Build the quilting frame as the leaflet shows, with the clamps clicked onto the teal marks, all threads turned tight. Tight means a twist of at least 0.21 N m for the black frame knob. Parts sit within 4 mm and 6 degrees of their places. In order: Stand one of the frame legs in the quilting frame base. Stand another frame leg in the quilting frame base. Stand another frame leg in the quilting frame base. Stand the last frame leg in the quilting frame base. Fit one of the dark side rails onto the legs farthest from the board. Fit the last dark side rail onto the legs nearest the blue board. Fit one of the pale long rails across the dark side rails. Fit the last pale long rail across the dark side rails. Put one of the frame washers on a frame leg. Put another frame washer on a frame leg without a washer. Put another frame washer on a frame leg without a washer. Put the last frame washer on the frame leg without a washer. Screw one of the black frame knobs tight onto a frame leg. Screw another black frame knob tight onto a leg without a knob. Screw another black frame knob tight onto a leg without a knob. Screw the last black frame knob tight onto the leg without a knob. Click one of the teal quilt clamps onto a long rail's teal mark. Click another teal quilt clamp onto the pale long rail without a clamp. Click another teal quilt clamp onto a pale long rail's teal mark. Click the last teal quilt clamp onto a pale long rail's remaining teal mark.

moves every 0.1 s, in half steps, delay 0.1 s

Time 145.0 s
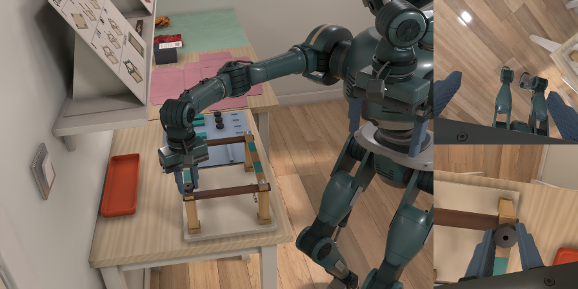C533 R470670463499600499407499463027e502628531 L568613417501600500435501576110e641575423

R502500499499610498500
R502500499500610500500
R502500499499608498500
R502500499499608498500e496492502
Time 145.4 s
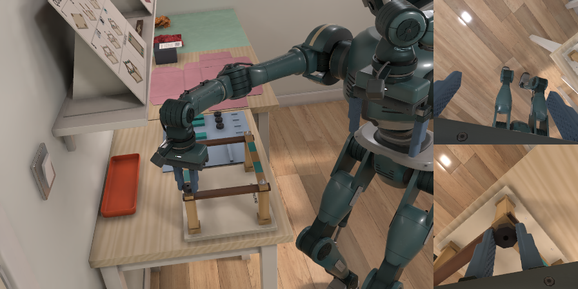C533 R470670463499600499415500553027e503630530 L568613417501600500435501576110e641575423

R502500499499610498500
R500500500499606498500
R500500500500578500500
R502500499500550500500
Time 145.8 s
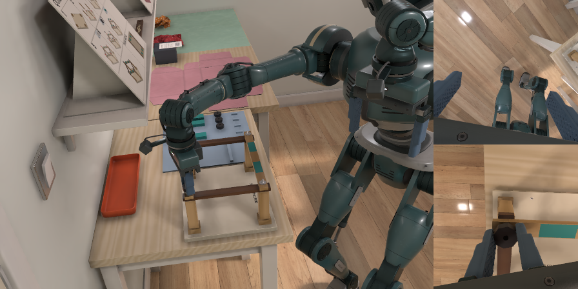C533 R470670463500600499471500596027e503629530 L568613417501600500435501576110e641576423

R500500500500538500500e497498504
R500502500500536500500
R500502500499536498500
R500502500500542500500
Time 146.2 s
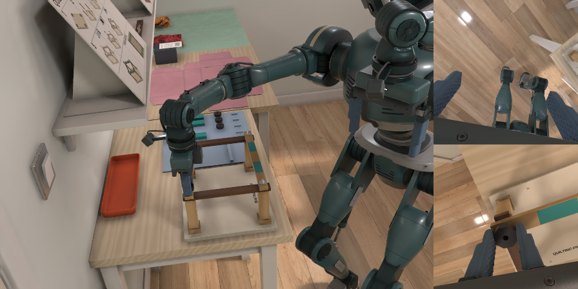C533 R470670463500600500509500600027e503629530 L568613417501600500435501576110e641576424

R500502500500566500500
R500502500500588500500
R500502500500576500500
R500502500500552500500e497496504
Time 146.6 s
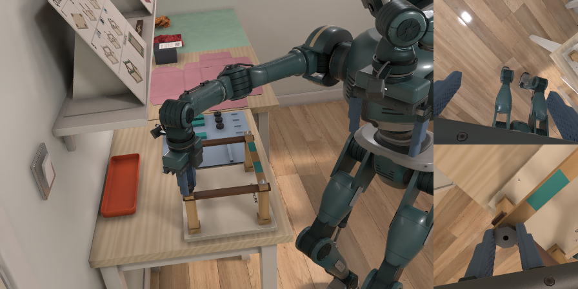C533 R470670463500600499552501586027e503630529 L568613417501600500435501576110e641576424

R500502500500538500500
R500502500500536500500
R500502500500536500500
R500502500500542500500
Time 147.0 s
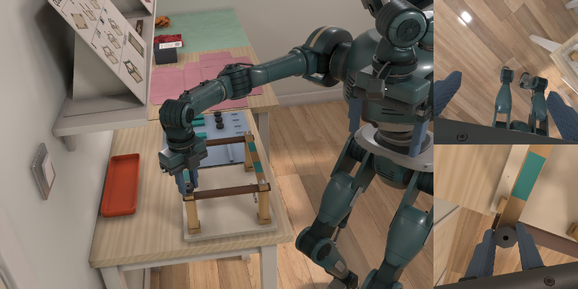C533 R470670463500600499578501563027e503630530 L568613417501600500435501576110e641576424

R500502500500566500500
R500502500500590500500
R500502500500586500500
R500502500500568500500
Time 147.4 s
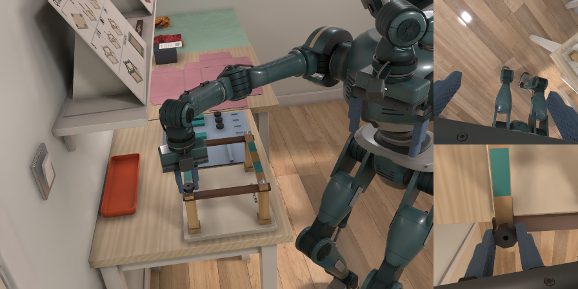C533 R470670463500600499599500510027e503631530 L568613417501600500435501576110e640576424

R500502500500538500500
hold
hold
R500502500500500500510
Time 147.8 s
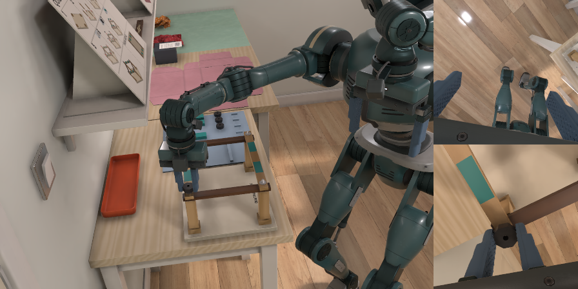C533 R470670463500600499599500486027e503631530 L568613417501600500435501576110e640576424

R500502500500500500508
hold
hold
R498498501500496500500
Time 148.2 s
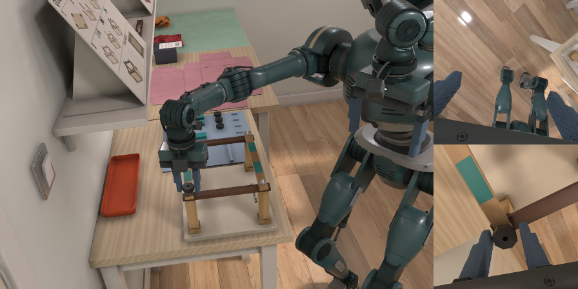C533 R470671463500600499599500486035e503632530 L568613417501600500435501576110e640576424

R498498501500474500500
R500500500500448500500e500490500 Le500500500
R502500499500420500500
R500498500500400500500
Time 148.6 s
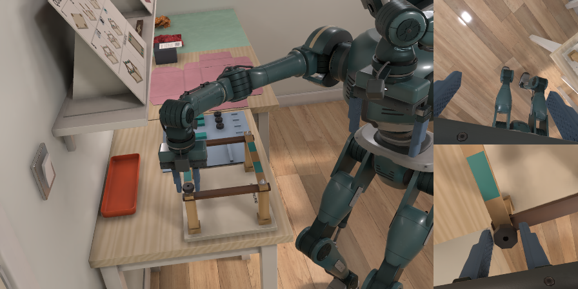C533 R470671463500600499599500515035e503630530 L568613417501600500435501576110e640576424

R499500498500392500500
R499500498500390500500
R500500500500390500500
R500500500500390500500e497492504
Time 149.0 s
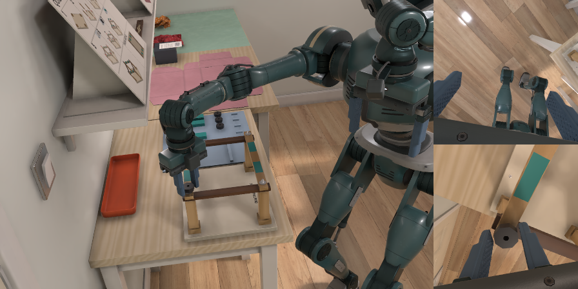C533 R470670463500600499556501583035e503630529 L568613417501600500435501576110e640576424

R500500500500392500500
R500500500500392500500
R500500500499390498500
R500500500499390498500
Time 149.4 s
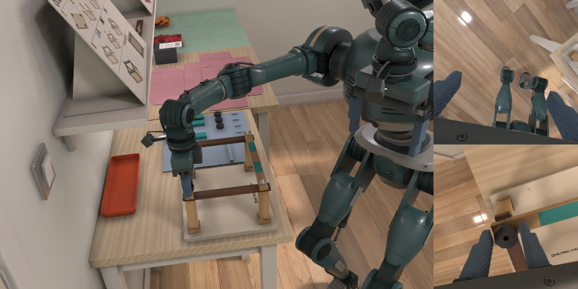C533 R470670463500600499487501599035e503629530 L568613417501600500435501576110e641576424

R500500500500390500500
R500500500500390500500e497492504 Le500502500
R500500500500392500500
R500498500498392501500
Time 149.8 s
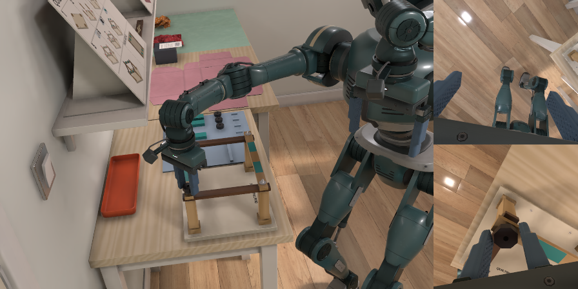C533 R470670463500600499412500548035e503628530 L568613417501600500435501576110e641576424

R502500499498390501500
R500500500500390500500
R498500501500392500500
R500500500500392500500e501492502
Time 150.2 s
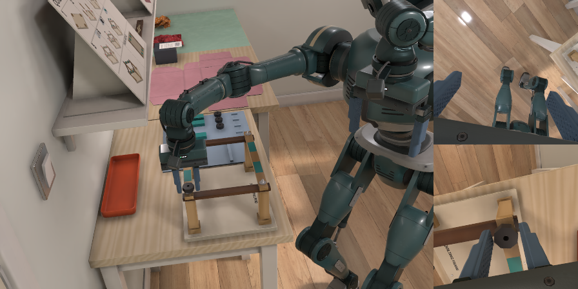C533 R470670463500600499403500477035e503628530 L568613417501600500435501576110e641576424

R500500500500390500500
R500500500500390500500
R500500500498390501500
R500500500498390501500
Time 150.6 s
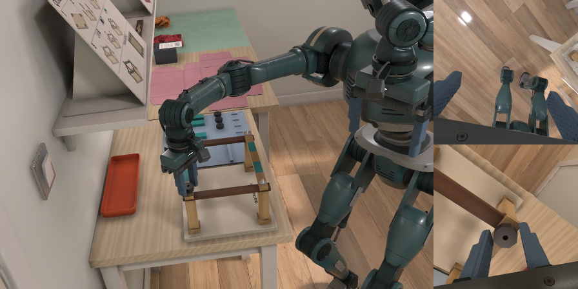C533 R470670463500600499462499408035e503627530 L568613417501600500435501576110e640576424

R500500500500390500500
R500500500500394500500e501494502
R500500500500412500500
R500500500498434501500
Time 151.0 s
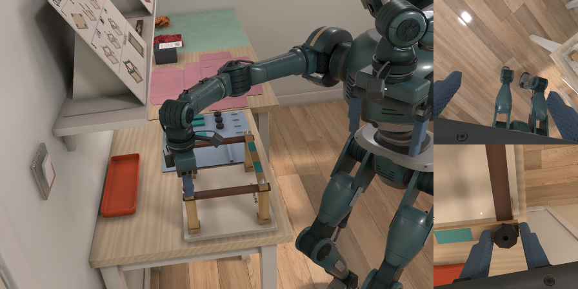C533 R470670463500600499532499405035e503627530 L568613417501600500435501576110e641576424

R500500500498462501500
hold
hold
R500500500500502500465
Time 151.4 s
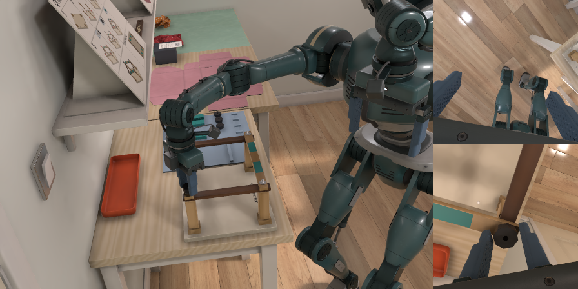C533 R470670463500600499561499421035e502627531 L568613417501600500435501576110e641576424

hold
hold
hold
R500500500500504500500
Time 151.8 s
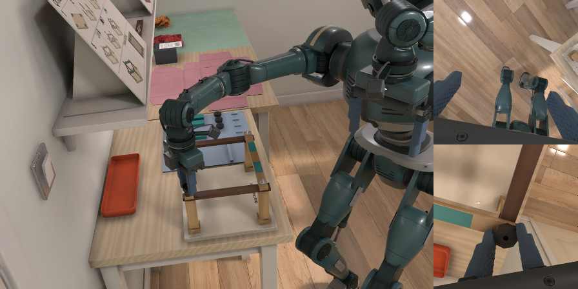C533 R470670463500600498560499420027e502627531 L568613417501600500435501576110e641576424

R500500500500526500500
R500500500502552499500
R500500500502580499500
R500500500500600500500e499496503
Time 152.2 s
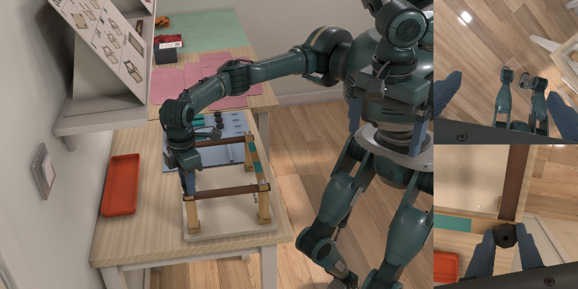C533 R470670463500600499535499406027e502627530 L568613417501600500435501576110e641576424

R500500500500608500500
R500500500502610499500
R500500500502610499500
R500500500502604499500
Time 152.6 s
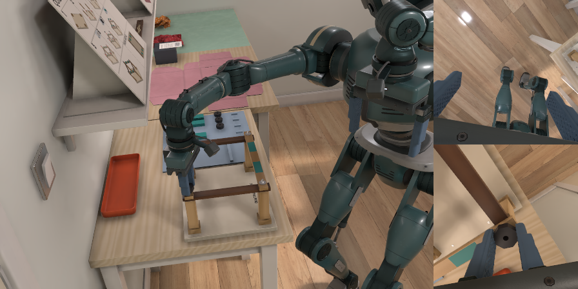C533 R470670463500600499465499406027e502627531 L568613417501600500435501576110e641576424

R501500502500578500500
R501500502500550500500
R500500500502538499500e500494500 Le498500501
R500500500502536499500
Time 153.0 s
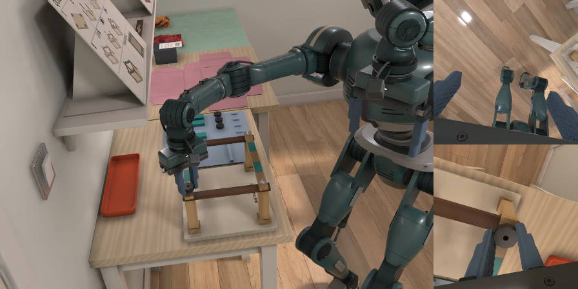C533 R470670463499600499416499445027e503627530 L568613417501600500435501576110e641576424

R500500500500536500500
R501500502500542500500
R501500502499568498500
R500500500501594497500
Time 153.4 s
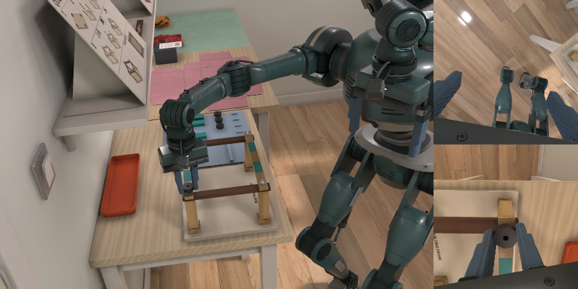C533 R470670463499600499405499469027e502628531 L568613417501600500435501576110e641576424

R502502499501606497500
R502502499500608500500e500502500
R502502499500610500500
R500502500499610498500
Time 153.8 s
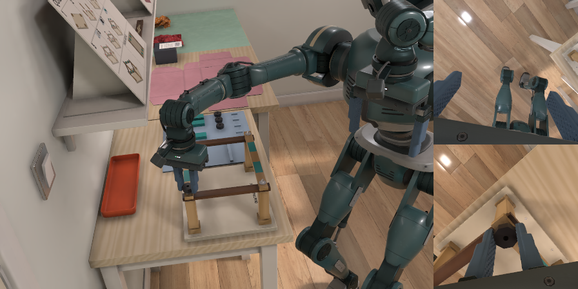C533 R470670463499600499415500553027e503628530 L568613417501600500435501576110e641576424

R502502499499610498500
R502502499499610498500e498500501
R502502499499608498500
R500502500499608498500
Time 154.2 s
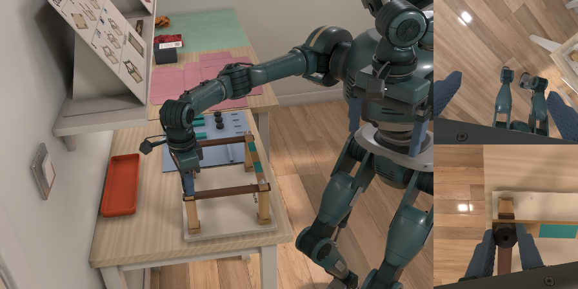C533 R470670463499600499473500596027e503629530 L568613417501600500435501576110e641576424

R502502499500610500500
R502502499500610500500
R500502500500608500500e499500503
R500502500500610500500
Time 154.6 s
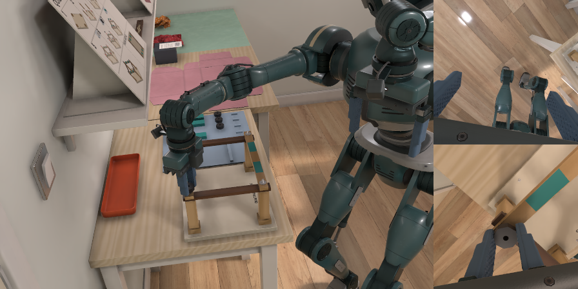C533 R470670463500600500562501579027e503630530 L568613417501600500435501576110e641576423

R500502500500610500500
R500502500500606500500
R500502500500588500500
R500502500500568500500
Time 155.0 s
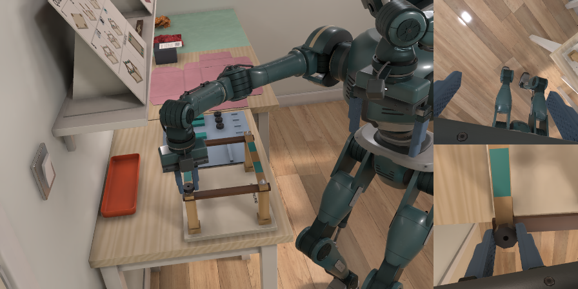C533 R470670463500600499598500518027e503631529 L568613417501600500435501576110e641576424

R500502500500538500500
hold
hold
R500502500500500500510
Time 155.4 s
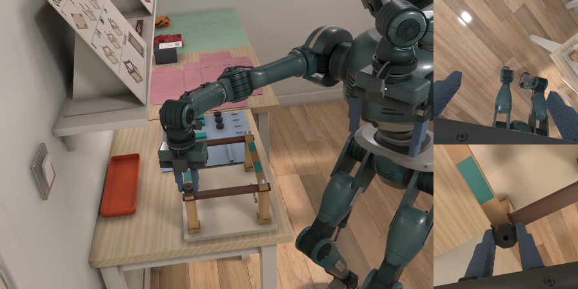C533 R470670463500600499599500486027e503631529 L568613417501600500435501576110e641576424

R500502500500500500508
hold
hold
R498500501500496500500
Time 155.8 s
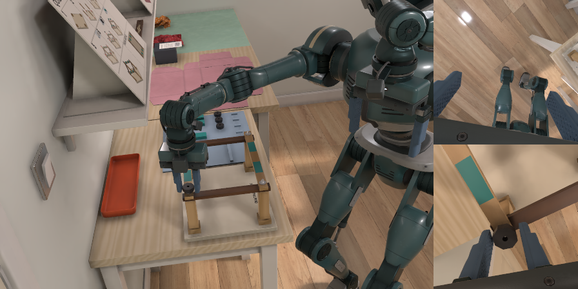C533 R470671463500600499599500486035e503632529 L568613417501600500435501576110e641576424

R498500501500474500500
R500498500500446500500e498492501
R500498500500420500500
R500500500500402500500
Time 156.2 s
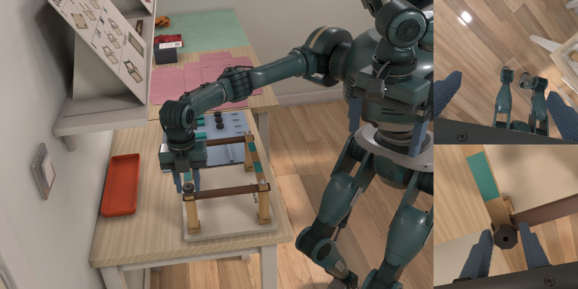C533 R470671463500600499600500507035e503631529 L568613417501600500435501576110e640576424

R499500498498392501500
R499500498498390501500e496492502
R500500500500390500500
R502498499500390500500
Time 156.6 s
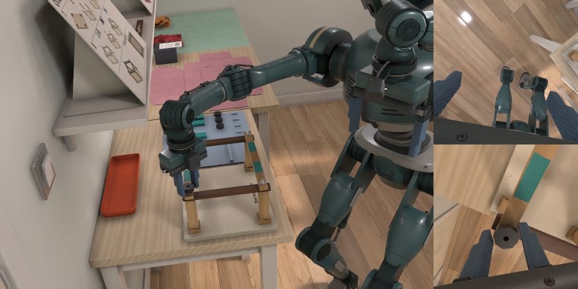C533 R470671463499600499557501582035e503629530 L568613417501600500435501576110e641576424

R500502500500392500500
R500500500500392500500
R500500500500390500500
R500500500500390500500e498492501
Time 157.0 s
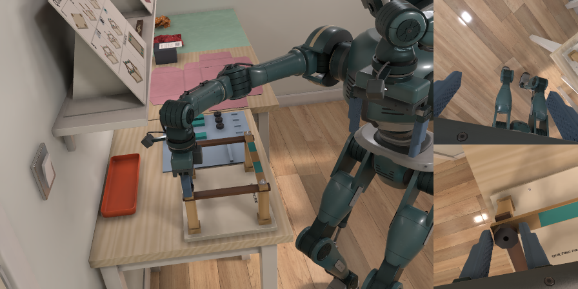C533 R470671463500600499477501597035e503630530 L568613417501600500435501576110e641576424

R500500500500390500500
R500500500500392500500
R500500500500392500500
R500500500500390500500
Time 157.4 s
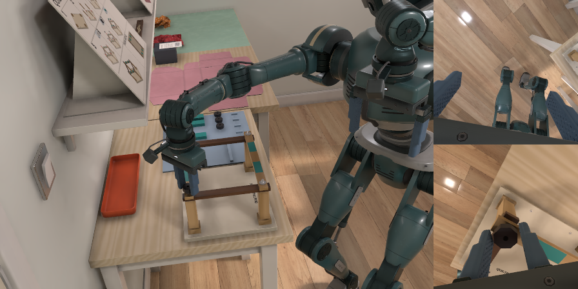C533 R470671463500600499418501557035e503629530 L568613417501600500435501576110e641576423

R500500500500390500500
R500500500500392500500e499490503 Le500502500
R500500500500392500500
R500498500500390500500
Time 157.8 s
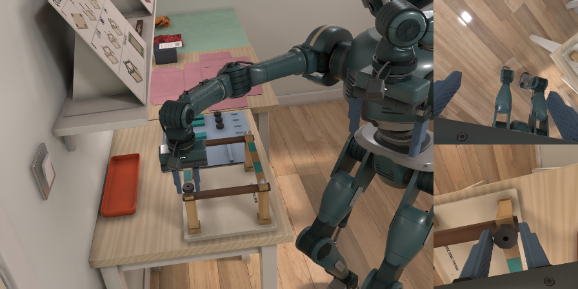C533 R470671463500600499406500467035e503627530 L568613417501600500435501576110e641576423

R500500500500390500500
R500500500498390501500
R500500500498390501500
R500500500500392500500
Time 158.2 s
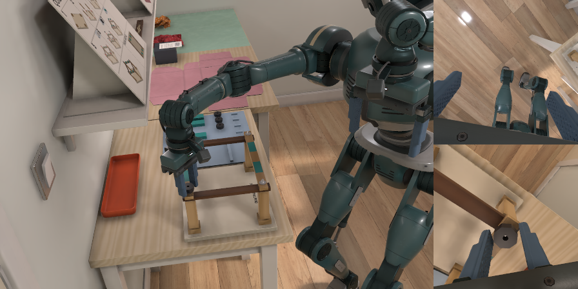C533 R470671463500600499462499408035e502628531 L568613417501600500435501576110e641576423

R500500500500392500500e501492502
R500500500500394500500
R500500500498410501500
R500500500498434501500
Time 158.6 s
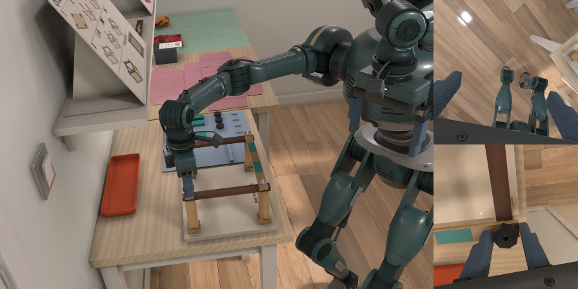C533 R470671463500600499540499408035e502627531 L568613417501600500435501576110e641576423

R498500501500464500500
hold
hold
hold
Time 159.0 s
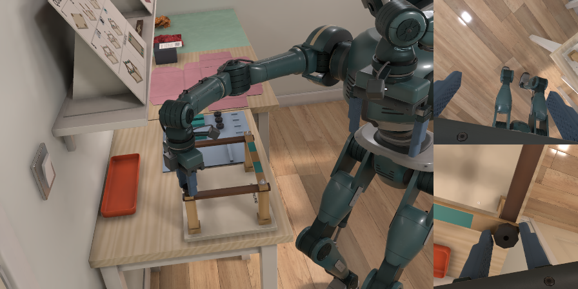C533 R470671463500600499560499420035e502627531 L568613417501600500435501576110e641576423

R500500500500500500465
hold
hold
hold
R500500500500514500500
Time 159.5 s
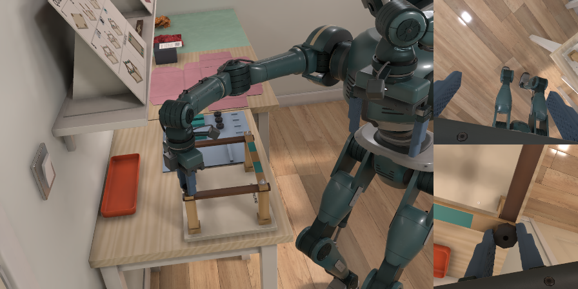C533 R470671463500600499560499420027e502627531 L568613417501600500435501576110e641576423

R500500500500540500500
R500500500500566500500
R500500500500590500500
R500500500500604500500e500496500 Le500502500
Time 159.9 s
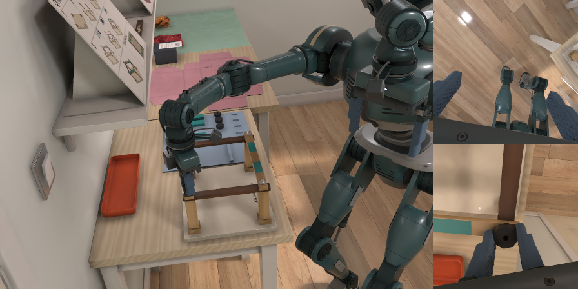C533 R470671463500600499535499406027e502627531 L568613417501600500435501576110e641576423

R500500500500610500500
R500500500500610500500
R500500500500610500500
R500500500500610500500
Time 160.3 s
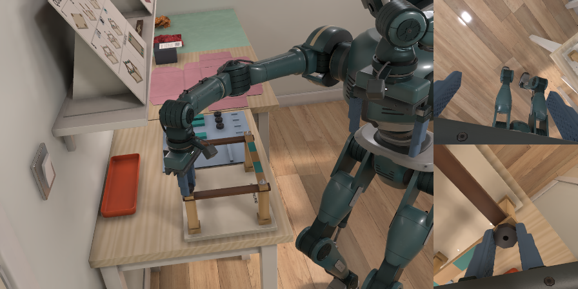C533 R470671463500600499456499410027e502627531 L568613417501600500435501576110e641576423

R500500500502610499500e504498498
R500500500502610499500
R500500500500608500500
R500500500500608500500
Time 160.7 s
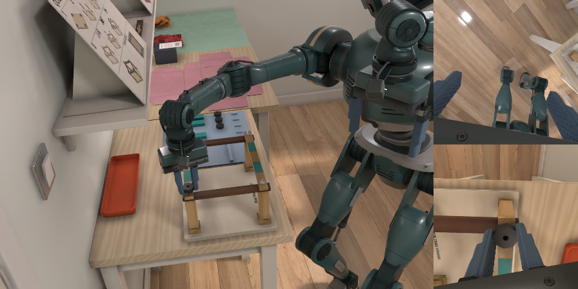C533 R470671463500600499401500483027e503628530 L568613417501600500435501576110e640576423

R500500500500610500500
R500500500500610500500e500498500 Le500500500
R500500500500610500500
R500500500500610500500
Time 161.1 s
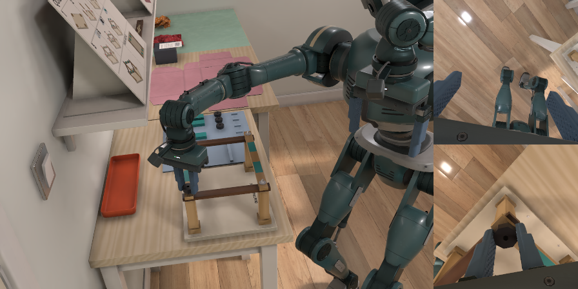C533 R470671463500600499421500562027e503629530 L568613417501600500435501576110e640576424

R500500500500610500500
R500500500500610500500
R500500500500608500500e499500498
R500502500500608500500
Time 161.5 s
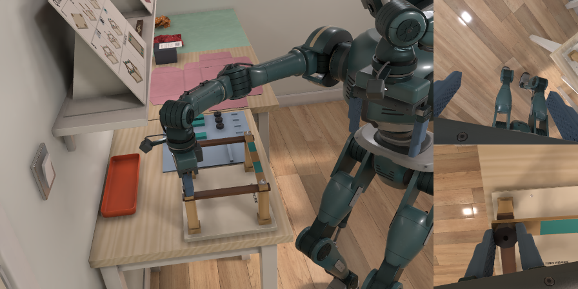C533 R470671463500600499494501600027e503629530 L568613417501600500435501576110e640576424

R500502500500610500500
R500502500500610500500
R500502500500610500500e498498501
R500502500500592500500
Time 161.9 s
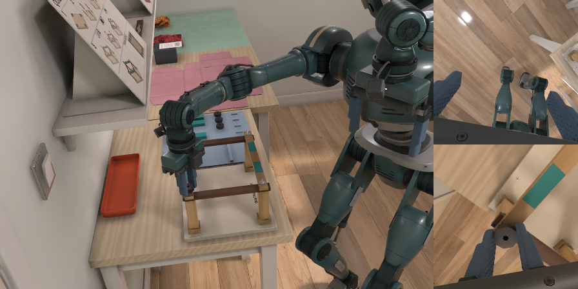C533 R470671463500600499570501572027e503630530 L568613417501600500435501576110e640576423

R500502500499562498500
R500502500500544500500
R500502500500538500500
R500502500500536500500
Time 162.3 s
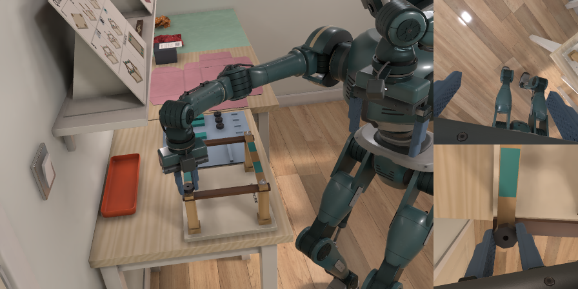C533 R470671463500600499593501535027e503630530 L568613417501600500435501576110e640576423

R500502500500536500500
R500502500500540500500
R500502500500552500500
R500502500500546500500
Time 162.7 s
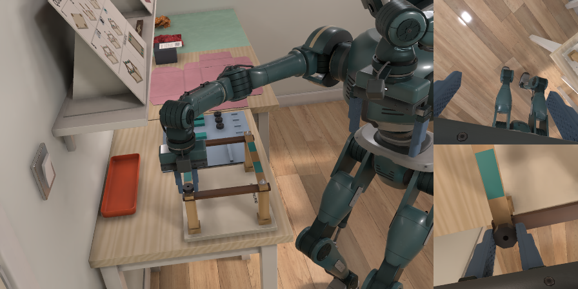C533 R470671463500600499600500502027e503631530 L568613417501600500435501576110e640576423

hold
R500502500500504500500
hold
hold
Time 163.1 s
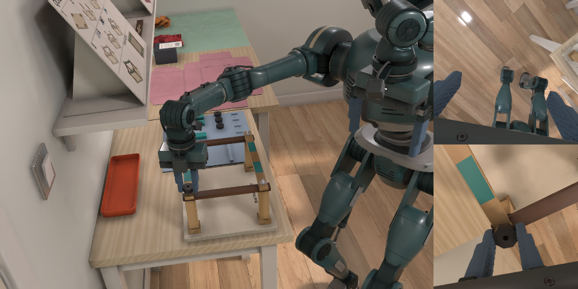C533 R470671463499600499599500486027e503631529 L568613417501600500435501576110e640576423

R500502500500500500510
R500502500500500500508
hold
hold
R500498500500486500500
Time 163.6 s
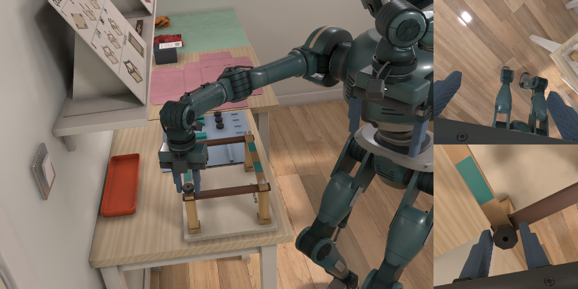C533 R470671463499600499599500486035e503631530 L568613417501600500435501576110e640576423

R500498500500462500500
R500500500500434500500
R500500500499408498500e498490501
R500500500499394498500
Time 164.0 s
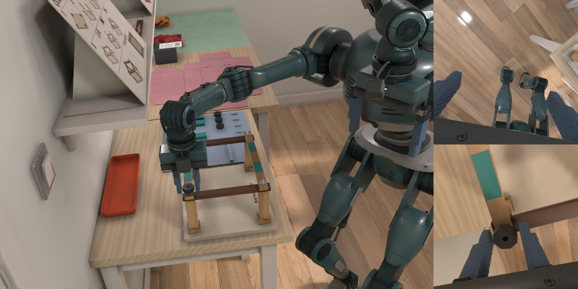C533 R470671463500600499597501524035e503631530 L568613417501600500435501576110e641576423

R500498500500392500500
R500500500500390500500
R499500498498390501500
R500500500498390501500
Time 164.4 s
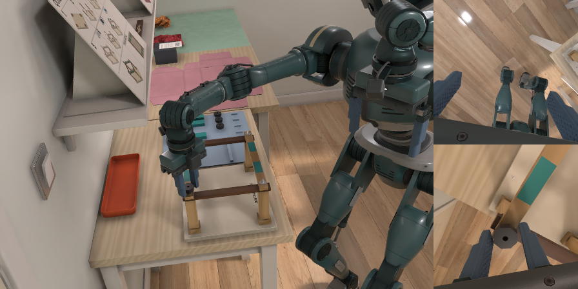C533 R470671463500600499548501588035e503630530 L568613417501600500435501576110e641576423

R500500500500392500500e498492501
R500500500500392500500
R500498500500390500500
R500500500500390500500
